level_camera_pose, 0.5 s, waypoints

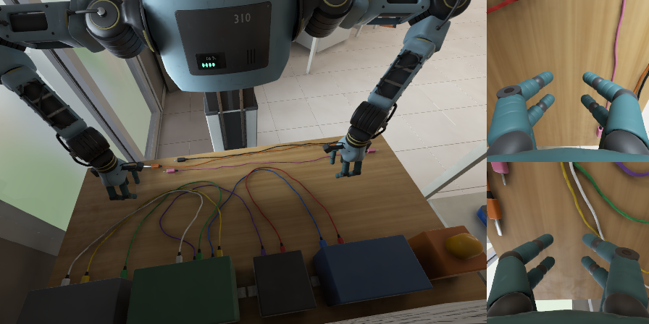R -393 619 352, 0 100 0, 10 0 -99, 37, tips 18 -27 131, 19 27 131, -19 28 131, -19 -28 130. L 302 619 420, 0 100 0, -10 0 99, 38, tips 18 27 131, 19 -27 131, -19 -28 131, -19 27 131. Base. Camera 674, -3 81 59, 100 4 0
R402655338500600500510500401037t500500500i500500500m500500500r500500500 L576655355500600500490500599038t500500500i500500500m500500500r500500500 B500500500

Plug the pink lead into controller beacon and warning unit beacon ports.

R402654338500600500510500401037 Lr500501500 B433608503
